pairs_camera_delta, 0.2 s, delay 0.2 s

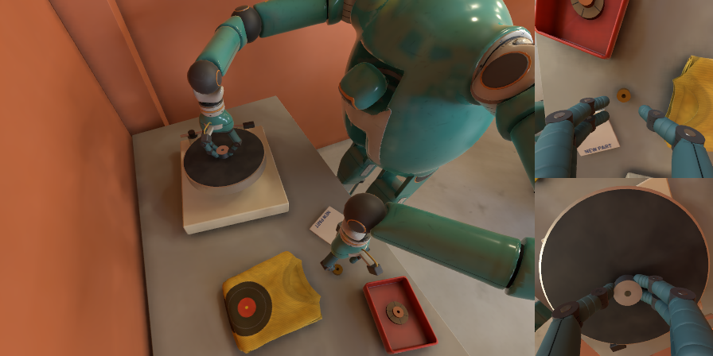R -127 -79 763, 5 62 78, -99 -9 14, 25, tips 0 -18 145, 12 21 146, -12 26 146. L 185 207 652, 5 62 79, -89 39 -25, 39, tips 0 29 146, 12 -28 146, -12 -28 147. Base. Camera 1447, -5 -63 -78

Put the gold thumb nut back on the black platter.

R: position x=+0 y=-2 z=-2 rotation rx=+0.1 ry=-0.1 rz=+0.1 grip=-15 thumb thumb_x=+0 thumb_y=+40 thumb_z=-26 index index_x=+0 index_y=-35 index_z=-17 middle middle_x=+0 middle_y=-37 middle_z=-17 | L: position x=+1 y=+3 z=+3 rotation rx=-0.1 ry=+0.0 rz=+0.1 grip=-1 thumb thumb_x=+0 thumb_y=+1 thumb_z=-1 index index_x=+0 index_y=+0 index_z=+0 middle middle_x=+0 middle_y=+0 middle_z=+0 | base forward=+0 left=+0 turn_left=+0.0
